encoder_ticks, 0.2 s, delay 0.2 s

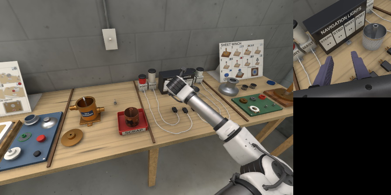R joints 89 82 -80 110 -138 68 56, 779 -363 152, 69 -43 -58, -53 -85 0, 38. Torso joints 631. Base. Head -18 39. Camera 252 -26 573, 74 -23 -63, -30 -95 0
3060,2981,1140,3302,482,2825,2685,38,631,0,0,2048,1847,2495

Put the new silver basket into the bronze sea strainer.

3030,2990,1144,3126,484,2767,2640,38,632,0,0,2048,1848,2495
